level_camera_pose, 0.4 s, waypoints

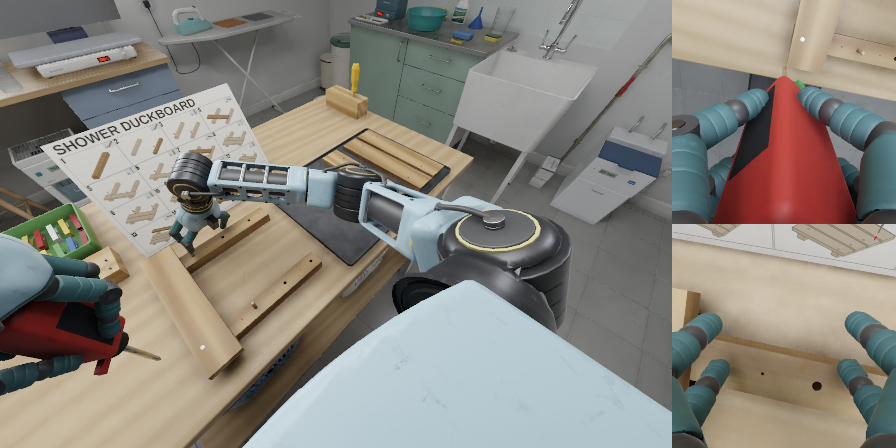R -340 497 371, -36 92 13, 54 9 84, 78, tips 19 -47 131, 19 47 131, -19 47 131, -19 -48 132. L -252 253 65, 0 100 0, 55 0 84, 16, tips 21 16 129, 19 -17 130, -19 -16 129, -19 18 130. Base. Head -46 52. Camera 553, 0 78 62, 100 0 0
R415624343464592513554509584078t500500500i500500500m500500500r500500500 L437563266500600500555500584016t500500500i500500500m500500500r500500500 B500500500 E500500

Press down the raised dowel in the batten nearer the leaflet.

R414625343464592516554507584078t500501500r500500501 L436563266500600500555500584002t498470482i500544469m500545459r500455468
